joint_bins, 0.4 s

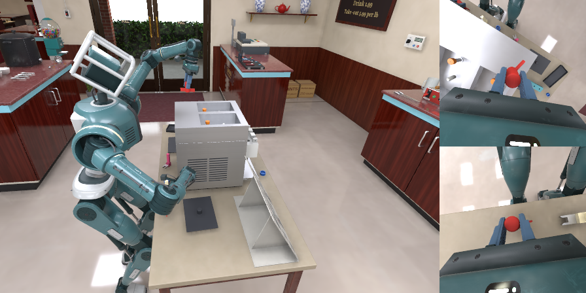R joints 67 37 -102 107 95 -86 -116, 256 -144 59, -56 -7 -83, -11 99 -2, 27. L joints 145 49 -118 86 134 -115 -124, 384 291 512, -20 -7 -98, -31 95 0, 27. Torso joints 364. Base. Camera 374 -1060 944, 13 85 -52, 99 -13 3

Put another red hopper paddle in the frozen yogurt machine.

166 133 150 164 147 110 230 0 128 128 128 128 128 128 128 1 128 128 128 128
